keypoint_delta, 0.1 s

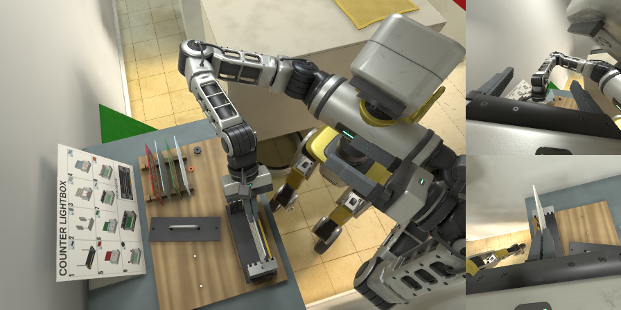R 30 695 190, 16 81 -57, -96 -1 -27, 2. L 175 414 217, -72 6 69, 61 53 59, 110. Base. Camera 1845, -2 89 46, 100 3 0

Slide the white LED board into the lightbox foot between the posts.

R500510500497500500506500502 L500500500 B500500500
